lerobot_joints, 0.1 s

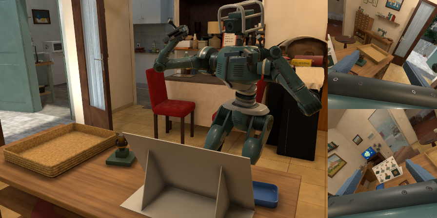R joints 74 56 -17 136 -114 75 68, 411 -180 559, 88 47 -7, 40 -81 -44, 110. L joints 31 51 7 143 -104 60 25, 395 165 458, 71 -70 -7, -69 -71 13, 110. Torso joints 411. Base. Camera 1538 879 598, -67 -68 -28, -71 71 -2
{"right_j1.pos": 73.7, "right_j2.pos": 56.4, "right_j3.pos": -17.3, "right_j4.pos": 136.4, "right_j5.pos": -114.3, "right_j6.pos": 75.2, "right_j7.pos": 68.1, "right_grip.pos": 100, "left_j1.pos": 31.4, "left_j2.pos": 51.2, "left_j3.pos": 7.5, "left_j4.pos": 143.2, "left_j5.pos": -103.5, "left_j6.pos": 59.9, "left_j7.pos": 24.6, "left_grip.pos": 100, "t1.pos": 410.8, "forward.pos": 0.0, "left.pos": 0.0, "turn_left.pos": 0.0}

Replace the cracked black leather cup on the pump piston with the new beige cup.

{"right_j1.pos": 73.6, "right_j2.pos": 56.3, "right_j3.pos": -17.4, "right_j4.pos": 136.3, "right_j5.pos": -114.3, "right_j6.pos": 75.1, "right_j7.pos": 68.0, "right_grip.pos": 100, "left_j1.pos": 31.5, "left_j2.pos": 51.2, "left_j3.pos": 7.3, "left_j4.pos": 143.0, "left_j5.pos": -103.5, "left_j6.pos": 59.9, "left_j7.pos": 24.5, "left_grip.pos": 100, "t1.pos": 410.8, "forward.pos": 38.2, "left.pos": -28.5, "turn_left.pos": 2.2}
